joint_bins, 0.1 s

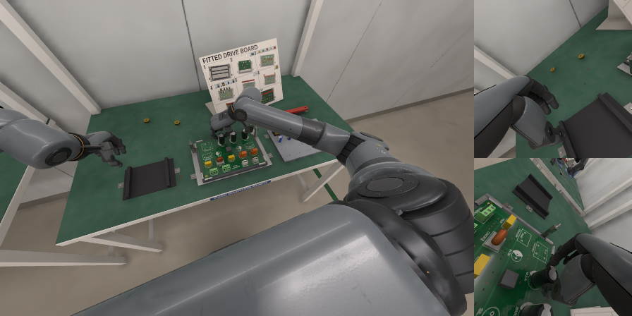R joints 31 52 -39 109 68 -56 -30, 578 -129 57, 20 -2 -98, 31 95 4, 13, tips 16 25 123, 25 65 125, 6 45 63, -14 43 56. L joints 67 91 -71 117 -113 51 -129, 527 229 149, 0 0 -100, -100 6 0, 35, tips 17 -21 124, 26 -72 125, 6 -72 125, -13 -40 66. Torso joints 648. Base. Head -21 56. Camera 116 -26 578, 52 -20 -83, -36 -93 0

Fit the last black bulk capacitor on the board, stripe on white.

128 128 128 128 127 128 128 0 128 127 129 128 129 128 128 128 128 128 128 128 128 128 128 128 128 128 128 92 128 128 128 128 128 128 128 128 128 128 128 128 128 128 128 128 128 128
